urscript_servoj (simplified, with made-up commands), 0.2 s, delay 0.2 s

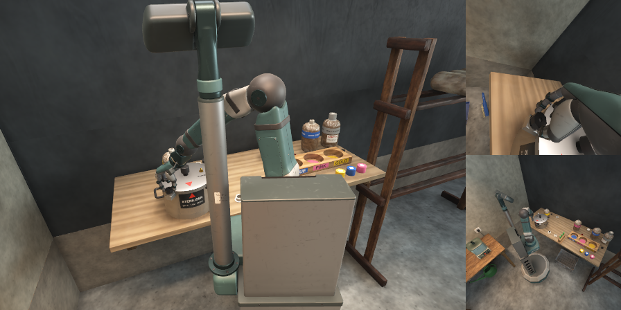R joints -61 3 128 12 0, 272 407 177, 0 0 -100, 49 87 0, 6, tips 1 32 123, 26 62 125, 7 43 71. Torso joints 570. Base. Camera -577 114 762, 89 3 -46, 2 -100 -4
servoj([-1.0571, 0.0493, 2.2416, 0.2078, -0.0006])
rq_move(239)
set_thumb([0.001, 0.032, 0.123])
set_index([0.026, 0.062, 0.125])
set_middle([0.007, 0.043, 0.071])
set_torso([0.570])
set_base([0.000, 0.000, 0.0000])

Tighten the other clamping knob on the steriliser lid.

servoj([-1.0530, 0.0463, 2.2427, 0.2092, -0.0014])
rq_move(255)
set_thumb([0.020, 0.042, 0.120])
set_index([0.018, 0.051, 0.121])
set_base([0.000, 0.000, 0.0003])
